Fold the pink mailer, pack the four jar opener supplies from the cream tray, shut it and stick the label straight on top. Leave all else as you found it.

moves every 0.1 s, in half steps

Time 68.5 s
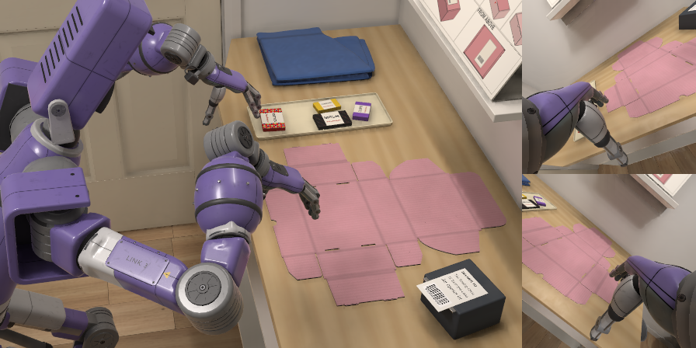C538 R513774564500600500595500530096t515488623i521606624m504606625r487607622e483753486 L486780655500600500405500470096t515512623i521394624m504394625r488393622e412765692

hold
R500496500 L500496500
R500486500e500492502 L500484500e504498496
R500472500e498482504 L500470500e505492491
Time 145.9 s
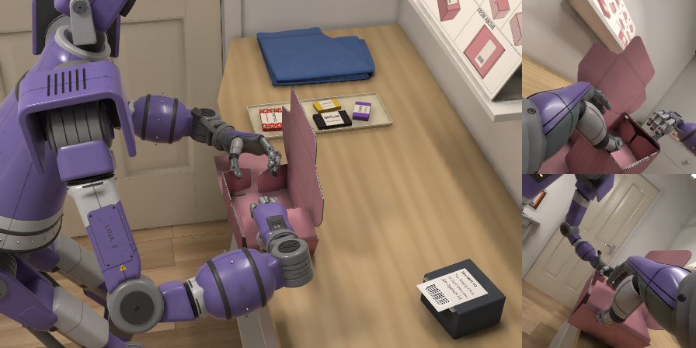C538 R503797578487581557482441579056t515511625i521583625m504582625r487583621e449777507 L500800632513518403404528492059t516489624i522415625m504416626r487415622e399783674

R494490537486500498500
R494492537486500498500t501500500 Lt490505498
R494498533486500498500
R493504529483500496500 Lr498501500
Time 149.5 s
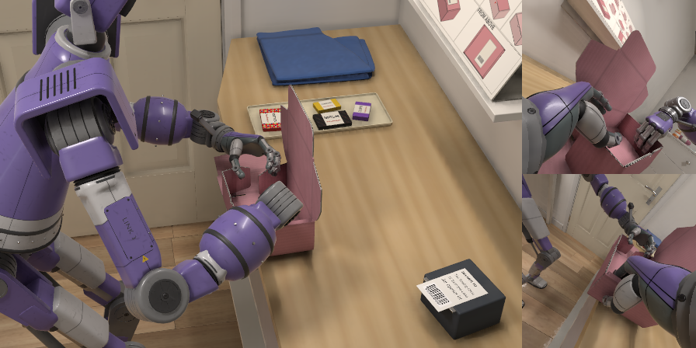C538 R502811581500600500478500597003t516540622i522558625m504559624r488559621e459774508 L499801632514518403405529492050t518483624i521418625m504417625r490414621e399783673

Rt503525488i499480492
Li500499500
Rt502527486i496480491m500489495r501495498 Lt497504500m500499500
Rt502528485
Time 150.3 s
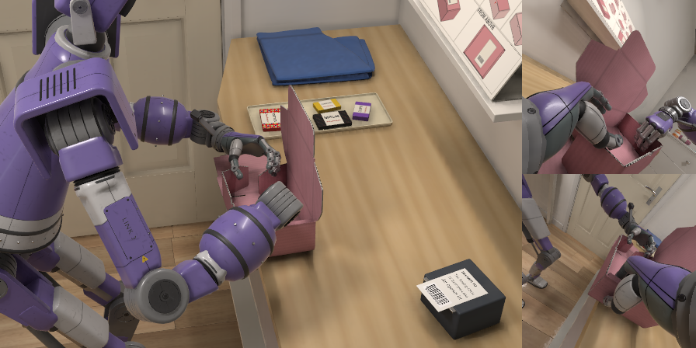C538 R502811580500600500477500597003t514540622i516557624m503558624r488559621e458774508 L499801632514518403405529492055t518487624i521417625m504416625r490414621e399783673

R502518500
R502520500
R502514500t503517493i503487495m501493497r500498499
Rt500502500i500499500m500499500r500500501
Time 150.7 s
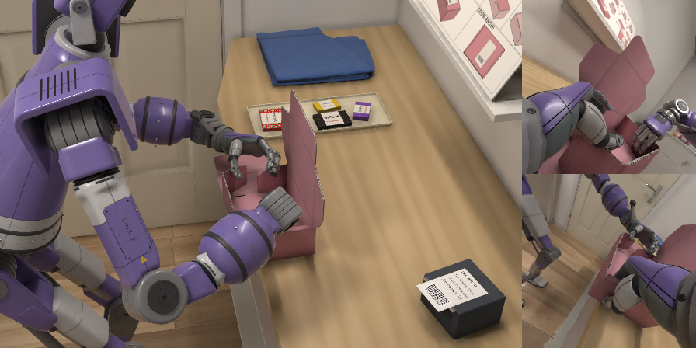C538 R502814580500600500478500597004t514539623i517557624m503558624r488558621e458774509 L499801632514518403404528492056t518487625i521417625m504416625r490414621e399783673

R502500502t500499500i499501500m500501500r500501500
R500494500i499502500m500502500r500502500
R500486500t500499499i499502500m500502500r500503500
R500482500t500499500i499502500m500503500r500503500
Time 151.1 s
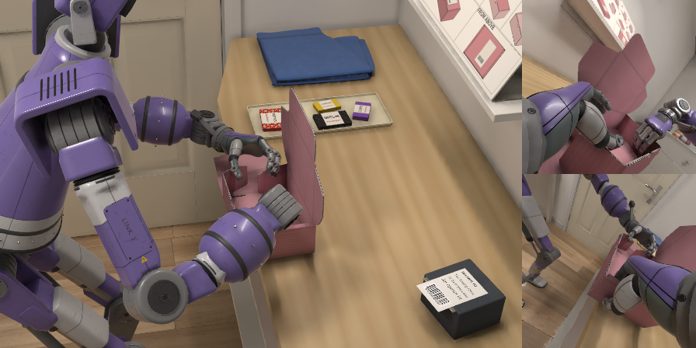C538 R502812580500600500478500598010t514536623i516561625m503561625r488561622e458774508 L499801632514518403404528492056t518488625i521417625m504416625r490414621e399783673

R502484500t500491500i501507500m500507500r500506500
Rt501491501i503508500m501508500
R502498500t501493501i504508500m501505500r500504500
Rt501497501i505505500m501502500
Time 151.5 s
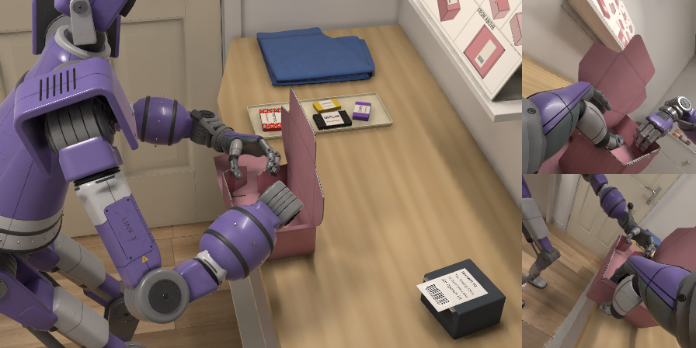C538 R502810580500600500478500598028t514527624i519570625m503570625r488569622e459773508 L499801632514518403404528492056t518488625i521417625m504416625r490414621e399783673

Ri503500500m501499500
Ri501497500m501498500
Rt500501500i500500501m501500500
R502510502496500498500t500504500i500496500m500501500
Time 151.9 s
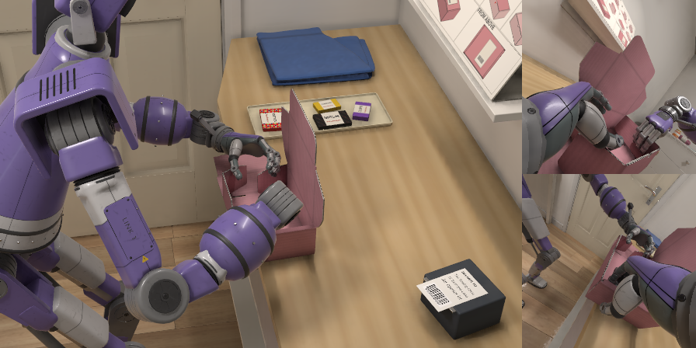C538 R503811580500600500478500598028t515527624i521571626m504570625r488569622e459773508 L499801632514518403404528492056t518488625i521417625m504416625r490414621e399783673

R502522504492498497500i500501500
R504522500500498500500t500503500i500501500
R504516496515500504500t500503500e484510498
R501506492527500507500t500503500e475510493
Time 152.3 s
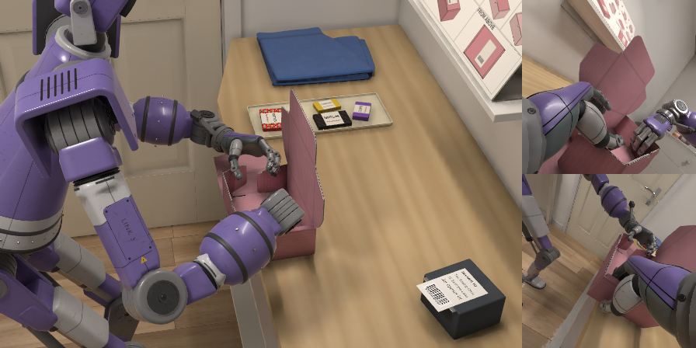C538 R503814580500600502477498597025t515531624i521571626m504571625r488569622e458775509 L499801632514518403404528492056t518488625i521417625m504416625r490414621e399784674

R501500494531500509500t500503500
R503496494531500507500t500503500
R503494494529500507500t500503500
R502494496521500506500t500503500
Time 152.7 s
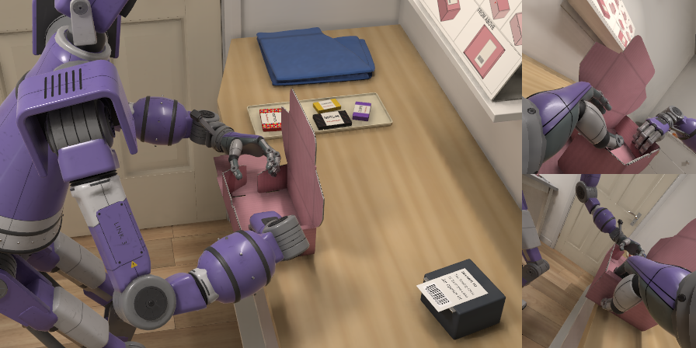C538 R503813580494596526478473594021t515535624i521571626m504571625r488570622e453776507 L499801632514518403404528492056t518487625i521417625m504416625r490414621e399784674

R502494498512500503500
R502496500506500501500t500499500i500498500r500499499
Rt501511496i500492498m500496499r500497499
Rt503525489i499483496m500492498r500495499
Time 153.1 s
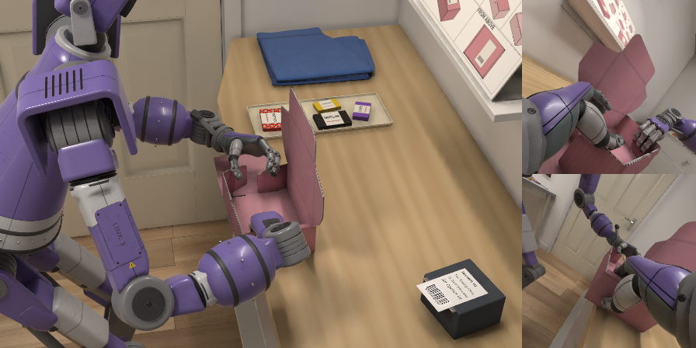C538 R503812580493595530478469592015t515538623i521567625m504569625r487569621e452776508 L499801632514518403404528492056t518487625i521417625m504416625r490414621e399784674

Rt505536480i499478492m500489496r500494498
R500500502t504532482i499483494r500495499
Ri500484494m500495498r500496499
R498498504t504529484
R498494504
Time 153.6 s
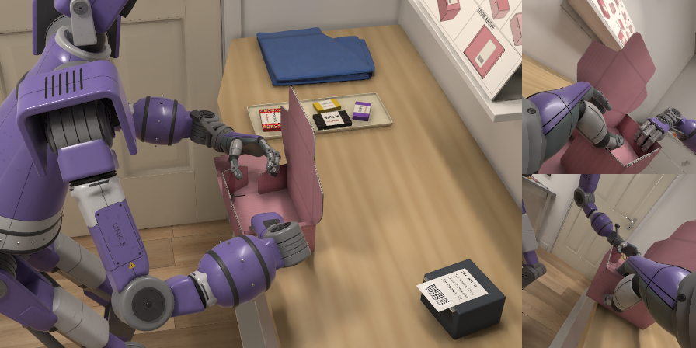C538 R503812579493595530478470593004t516543622i521562624m504563623r487564621e452776507 L499801632514518403404528492056t518487625i521417625m504416625r490414621e399784674

R498490504
R500488504
R500490502
R500490502
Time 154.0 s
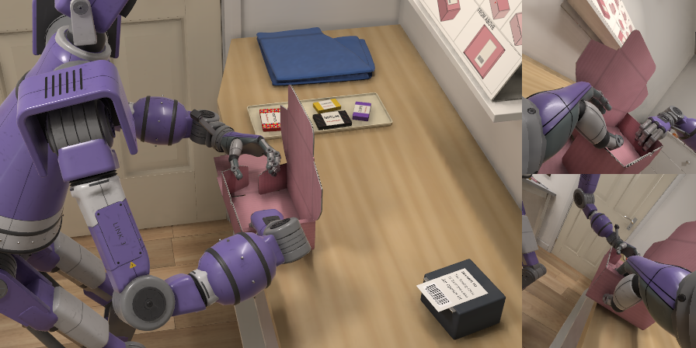C538 R503811579493595529478470593004t516543622i522562624m504563623r487564621e453776507 L499801632514518403405529492056t518487625i521417625m504416625r490414621e399784674

R500488502
R500490500
R500492500
hold
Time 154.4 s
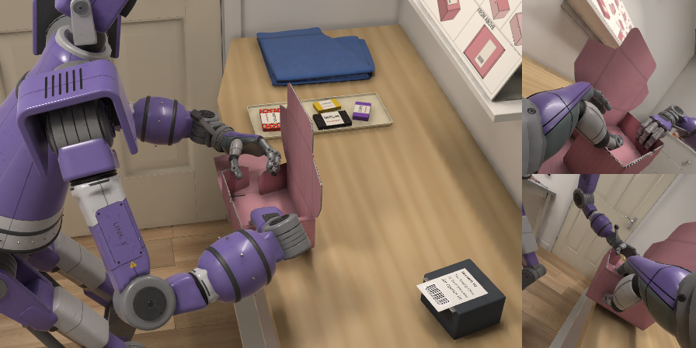C538 R503809580493596528478471593005t516543622i522562624m504563623r487564621e453775507 L499801632514518403405529492056t518487625i521417625m504416625r490414621e399784674

hold
R502496498508500501500t503528484m501494498r501496499
R502496496517500504500
R501498494527500507500
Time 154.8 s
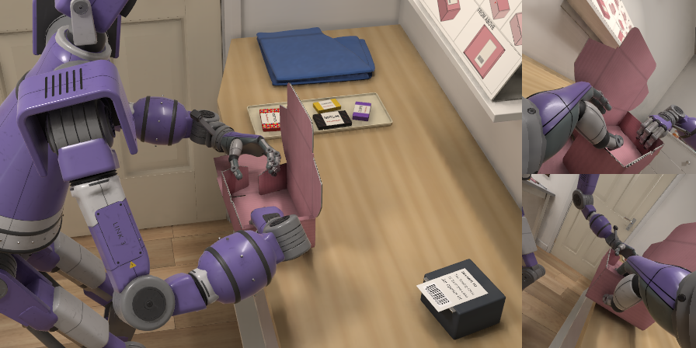C538 R503809579493595531479469592005t516542622i522562624m505562623r488564621e453775506 L499801632514518403405529492056t518488625i521417625m504416625r490414621e399784673

R501498494531500507500i499485495r500496499
R503498494531500507500
R502496496523498503500i499487496m500497498
R500496498514498502500
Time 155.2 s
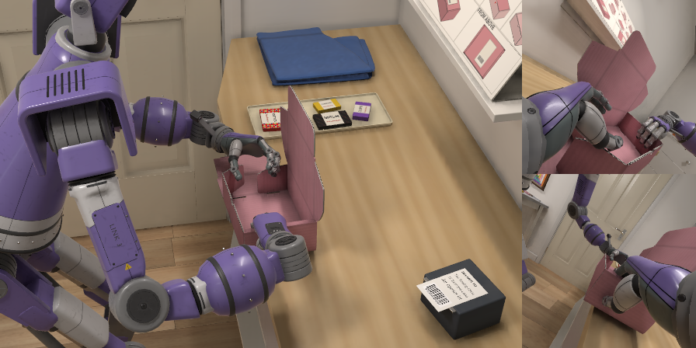C538 R504809579490590543480456587007t515539623i522561623m505561623r488562621e451777507 L499801632514518403405529492057t517489625i521417625m504416625r490414621e399784673

hold
hold
R498496504496498498500
R497496508483498496500
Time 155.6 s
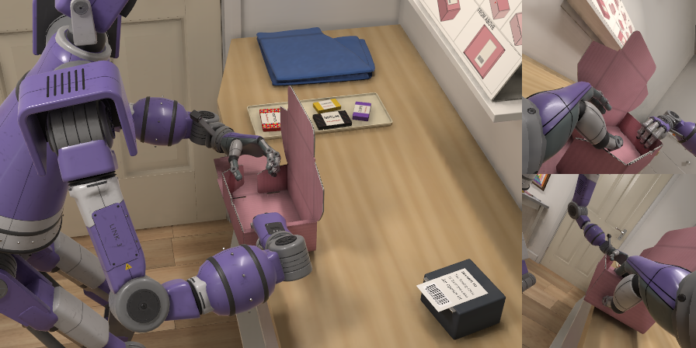C538 R503809579490591541480458589007t515539623i522561623m505561623r488562621e451776507 L499801632514518403405529492057t517489625i521417625m504416625r490414621e399784673

R497496510475498493500t505534481i499488496r500496499
R497500512471498493500t505535481i499487496m500495498
R499502512467500492500 Li500499500
R499502510467500492500t504533482i499486495m500494498r501496498
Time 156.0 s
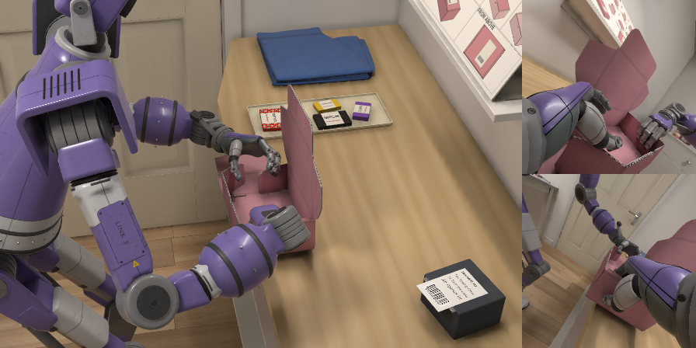C538 R503809579495598519477481595004t515542623i522561624m505562622r487562621e455774506 L499801632514518403405529492057t516489624i521417625m504416625r490413621e399784673

R499502510469500493500r501495498
R501504508473502493500r501496499
R501502506483502496500r500498499
Ri499488496r500498499
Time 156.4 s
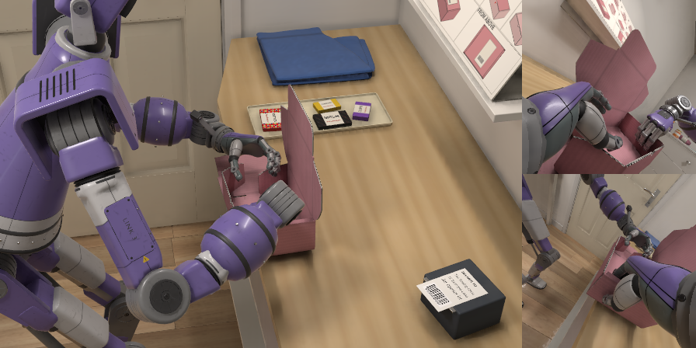C538 R503809580500600501477499597004t515541623i521560623m505560622r488561620e459773508 L499801632514518403405529492057t516489624i521416625m504416625r490413621e399784673

Rt505534481
hold
R502504504498500498500
R500510504492500497500
R501518506486500498500
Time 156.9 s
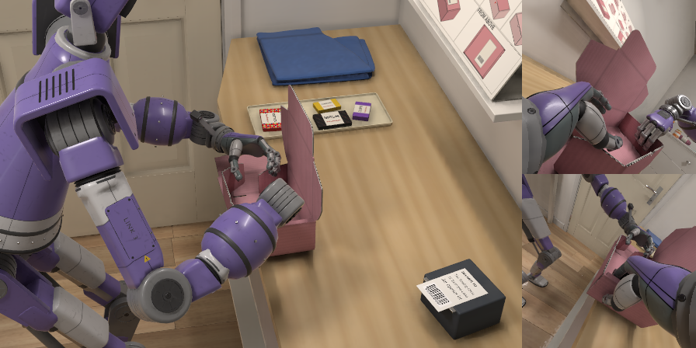C538 R503810580501600498477502597004t516541623i521560623m505560622r488561620e460773508 L499801632514518403405529492057t516489625i521416625m504416625r490413621e399784673

R499522508481500496500
R499522510479500496500
R499520508481500496500
R501518508481500496500
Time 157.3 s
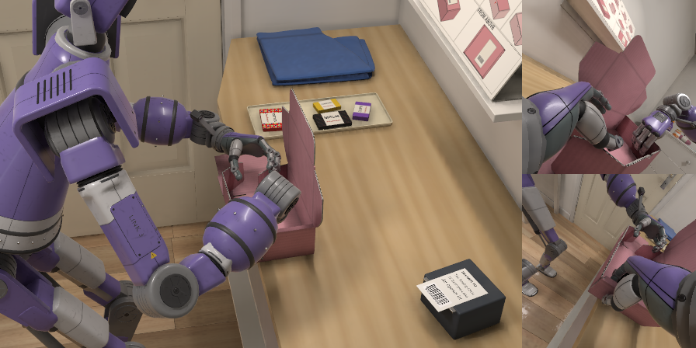C538 R503813580503599486477514596003t516541624i521559623m505559621r488560619e463773511 L499801632514518403405529492057t517489625i521416625m504416625r490413621e399784673

R501518506485500496500
R500518504t503528486i499492498m500498500
R500518504496500498500t500510496i500498499m500499500
Rt499500500i500501500m500501500r500501500
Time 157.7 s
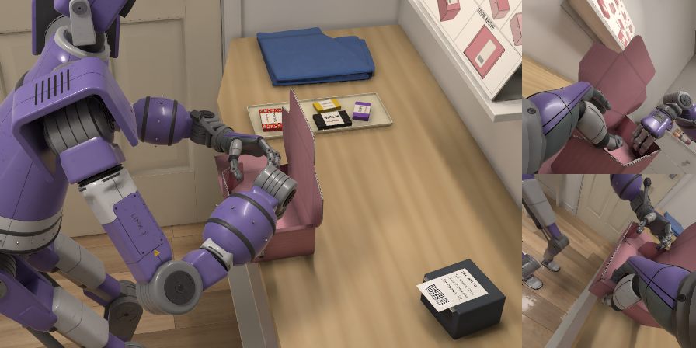C538 R503814581506598479477521595004t516540624i521559623m505559621r488559619e464773513 L499801632514518403405529492057t517488625i521416625m504416625r490413621e399784674

Rt500499500i500502500m500502500r500502500
R500510500i500503500m500503500r500503500
Rt500500499i500503500m500503500r500503500
Rt500499499i500503501m500503501r500503500
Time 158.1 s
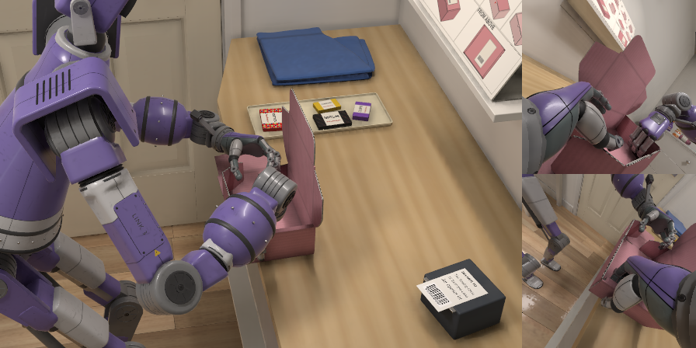C538 R503815581506598479477522595011t515536624i521562623m505562621r488562619e464774513 L499801632514518403405529492057t517488625i521416625m504416625r490413621e399784674

Rr500501500
Rm500501500r500498500
R502500500
R502498500504500502500
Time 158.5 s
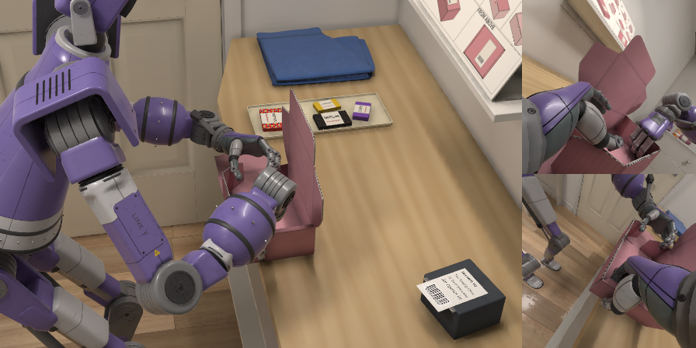C538 R503816581506598479477522595014t515535624i521564624m505564622r488562619e463774513 L499801632514518403405529492057t517488625i521416625m504416625r490413621e399784673

R502496498510500503500r500498500
R502494496515502504500t500501500
R502494496517502504500i501499499
R502494496517500504500i500499499
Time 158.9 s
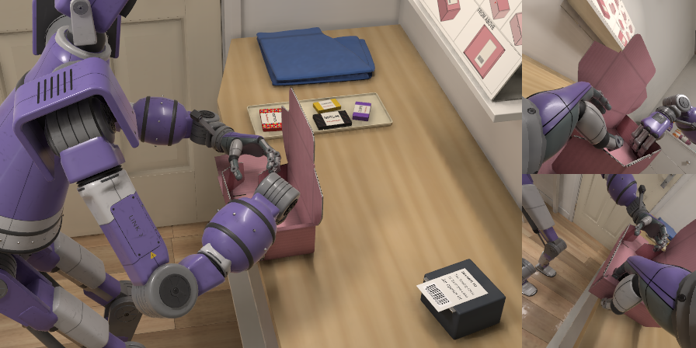C538 R503815581503599486477514596014t516536624i521564624m505564622r488562620e461774511 L499801632514518403405529492057t517488625i521416625m504416625r490413621e399784673

R502496498512500503500r500497499
Rm500499500
R502500500m500498500
Rm500497500r500497499
Rt499499501i500504503m499504504r500502501
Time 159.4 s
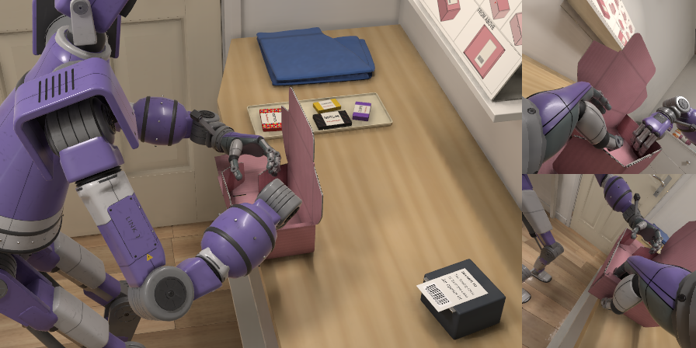C538 R503814581502600493477507597012t516536624i521564623m505563622r488561620e460774509 L499801632514518403405529492057t517488625i521416625m504416625r490413621e399784673

R502504500504502502500t499502501i500502503m499507504r500504502
R500506498510502503500i500500501 L500506498t498493499i500509500m500509500r498517500
R500508496514502502500t500505500i500494500 L497488494t499485499i500514500m500512500
R500510498514500502500t501505498i500496499m500498499r500499500 L497468490t500476496i500517498m500513499
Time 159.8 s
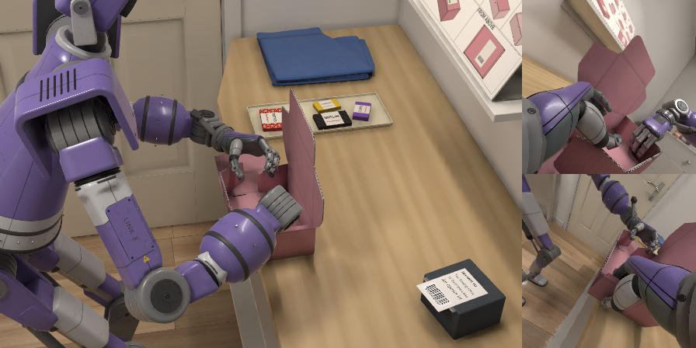C538 R503815581500600500478500598015t515537625i521565626m504569626r488566622e458774508 L499800631514518403404528492043t516482624i521425625m504424625r489425622e399783674

Rt502515494i499491497m500494498r500498499 L501460488502504498500t501474493i500516497m500509498
R500504500t503524489i499487495m500491497r500496499 L505466487509506493500t501478493i499514497m500509498r500503500
Rt503524489i499486495 L508478485517510488500t501486496i499510498m500509499
Rt503520491i500486495 L510488481524512485500t498516506i500493503m500499502e527488525
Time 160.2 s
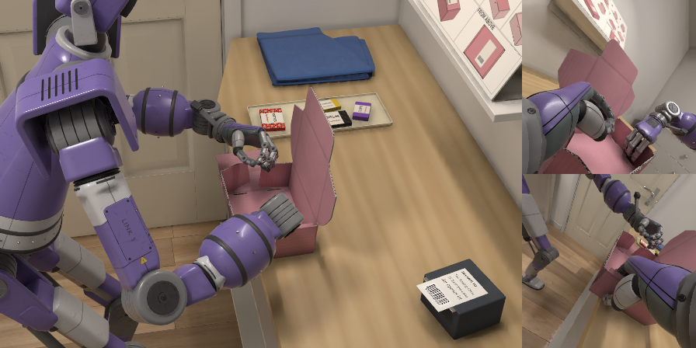C538 R503816581500600503478497597004t515544622i520562625m504563624r488563621e457774508 L500793629511524404406533498000t517454617i520443622m504436623r488431621e400782677

Ri500485495m501496499r500497499 L510494479528514483500
Rm501495499 L510496481524514483500
L507498489515508490500
Rt502521490m500495498
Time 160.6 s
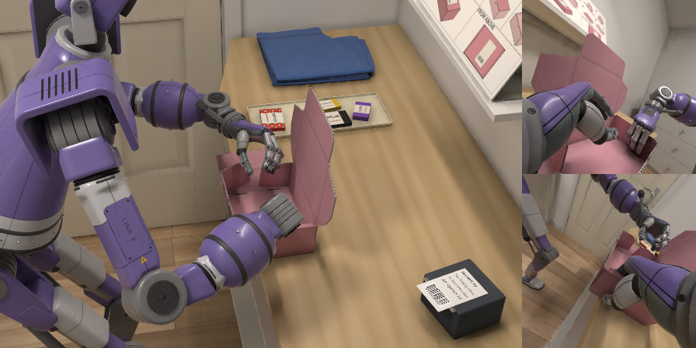C538 R503816581500600503478497597004t515544623i521562625m504563624r487563621e457774508 L501793625506539408410542512025t515472624i521433625m504433625r488432621e405780681

L498500500
hold
L502500498502500500500
R498500500 L505498489511506493500
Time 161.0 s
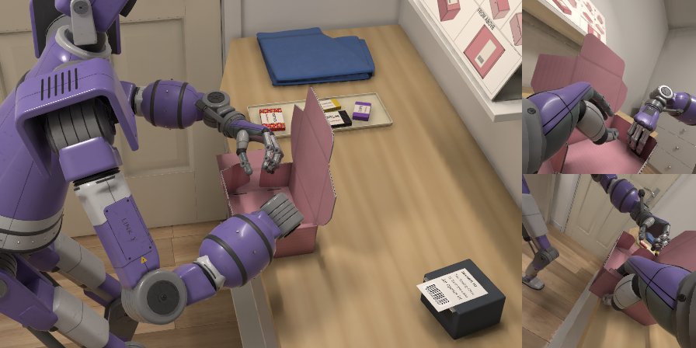C538 R503816581500600503478497597004t515543623i521562625m504563624r487563621e457774508 L501793625506540409410542513026t515473624i521433625m504432625r488432621e405780682

L506494481522514485500
R498500498 L507494477528516481500
L509494477528516481500
L509494477528514483500
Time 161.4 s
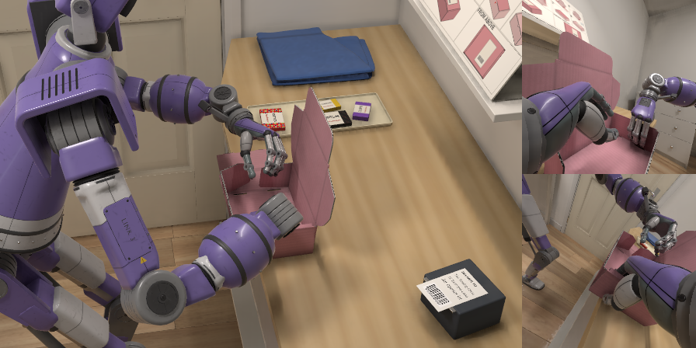C538 R502816580500600503478497597004t515543623i521562625m504563624r487563621e457774508 L503792621502556417418549530026t515473624i521433625m504432625r488432621e411778684

L509494477528514483500
Rt502520491m500495498r501497499 L509496477528516481500
L509496477528516481500
L509494477528514481500
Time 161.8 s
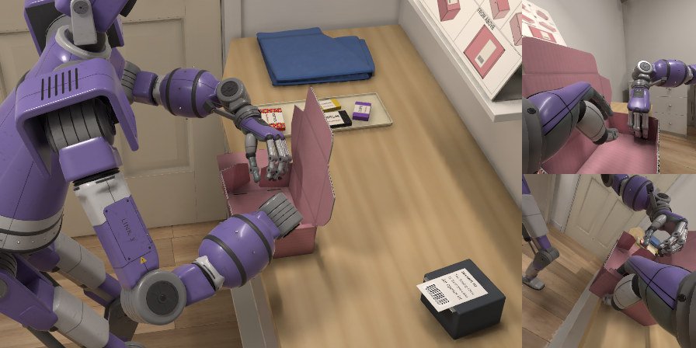C538 R502816580500600503478497597004t515543623i521562625m504563624r488563621e457774508 L505792616503572430429551549026t515473624i521433625m504432625r488432621e419776686

L507494477528514483500
L507496477528516483500
L509496477528516481500
L509496475528514481500
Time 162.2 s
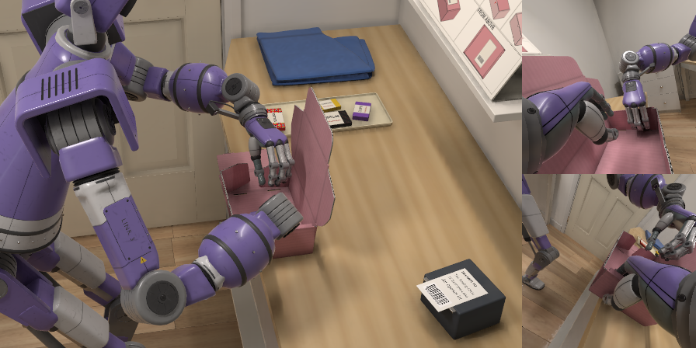C538 R502816580500600503478497597004t515543623i521562625m504563624r488563621e457774508 L507792612505583444441548565026t515473624i521433625m504432625r488432621e427774687

L507496475528514483500
L507496475528514483500
L509498473526514483500
L512504466521512486500
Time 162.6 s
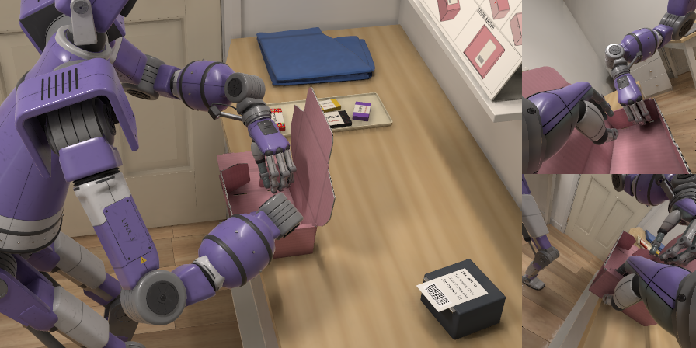C538 R502816580500600503478497597004t515543623i521562625m504563624r488563621e457774508 L509791607513592464456538581026t515473624i521433625m504432625r488432621e435772685

L516508460515508490500
L519512452507504495500
L524516445504502498500
Rt501519491m500494497 L526518443
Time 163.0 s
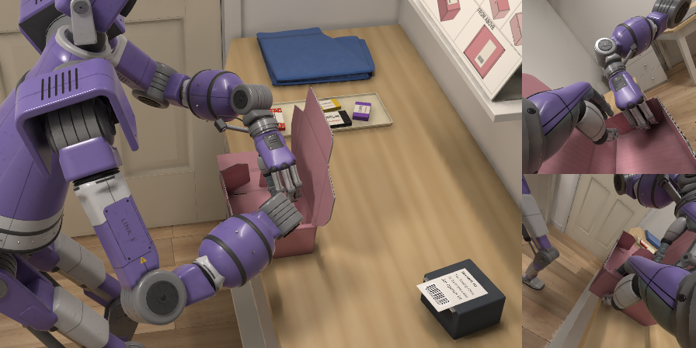C538 R502816580500600503478497597004t515543623i521562625m504563624r488562621e457774508 L513794597516594470461534586026t515473624i521433625m504432625r488432621e442774677

L524516445
L514512464
L506506485
L502500498
